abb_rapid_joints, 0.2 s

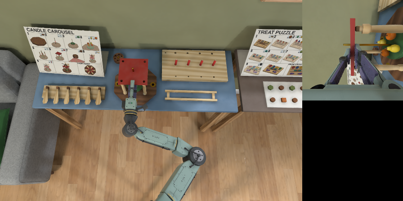R joints 45 69 -83 124 -10 -76 -17, 856 112 203, 100 -1 0, 0 0 -100, 10. Torso joints 573. Base. Camera 401 3 1236, 33 1 -94, 2 -100 0
MoveAbsJ [44.9,69.5,-83.4,123.7,-10.1,-76.5,-16.9], vmax, fine, tool0;
g_MoveTo 9.6;
Set_torso [572.7];
Set_base [0.0,0.0,0.0];

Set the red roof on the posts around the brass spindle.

MoveAbsJ [45.1,68.9,-84.2,123.6,-11.3,-76.1,-16.5], vmax, fine, tool0;
g_MoveTo 1.2;
Set_base [0.2,-0.1,0.0];
